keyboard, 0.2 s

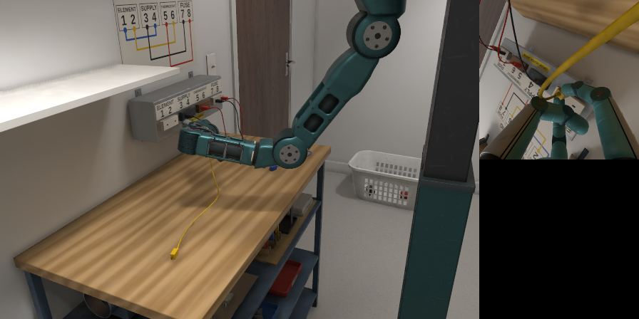R -175 424 1242, -41 25 88, -91 0 -42, 20, tips 0 29 104, 11 6 149, -11 7 150. Base. Camera 603, -1 39 92, 100 4 0

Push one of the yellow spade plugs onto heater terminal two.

> d6 r18 w20 i9 e4 j5 x15
